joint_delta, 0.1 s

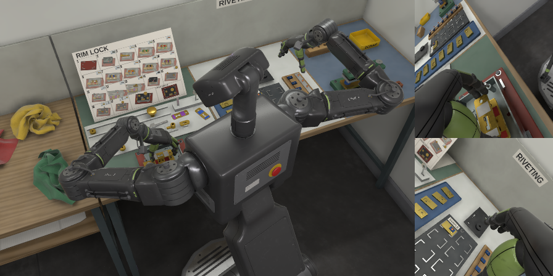R joints 107 117 -86 122 90 -73 6, 300 -490 1102, 1 0 -100, 100 -1 1, 96, tips 15 -12 123, 21 106 124, 4 106 125, -13 107 122, -28 104 102. L joints 67 40 -88 101 100 -55 -54, 386 61 878, 0 0 -100, 25 97 0, 69, tips 16 -2 125, 23 -86 126, 6 -86 125, -10 -43 56, -22 -42 51. Torso joints 470. Base. Camera -542 517 2169, 53 -38 -76, -60 -80 -2

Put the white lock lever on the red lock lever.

R500500500500500500500500t500500500 L496498499496498501499485t501480500i499509500m500508499r500500500l500500500 B500500500
